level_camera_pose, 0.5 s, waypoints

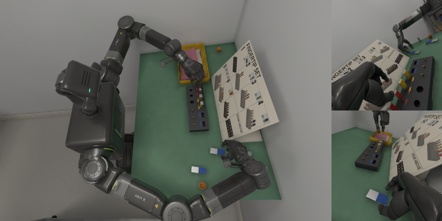R 159 804 168, -37 93 7, 19 0 98, 25, tips 15 19 124, 16 75 125, 6 44 74, -10 40 66, -21 39 59. L 63 717 510, 31 90 -32, -62 44 65, 14, tips 15 -26 124, 15 -68 126, 6 -43 74, -10 -40 66, -21 -39 60. Base. Camera 846, -13 89 45, 99 14 0
R540701292463593507519500598025t500500500i500500500m500500500r500500500l500500500 L516679377531590468438544565014t500500500i500500500m500500500r500500500l500500500 B500500500

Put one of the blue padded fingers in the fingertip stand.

R541708292463593507519500598025r500500499 L516679378531590468438544565015i500501500r500500499
